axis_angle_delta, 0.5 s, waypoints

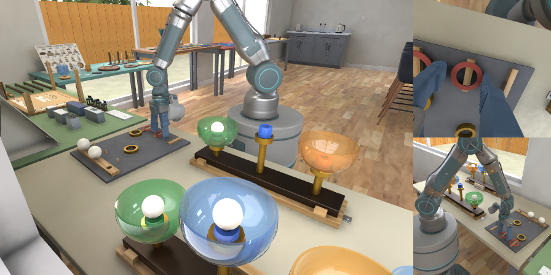R 440 -128 25, -3 10 -99, -30 95 10, 68. Base. Camera 737 805 484, -43 -79 -44, -88 47 1

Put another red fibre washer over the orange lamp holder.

position: 0.0 0.0 0.0; gripper: 5.5
base: 0.0 0.0 0.0
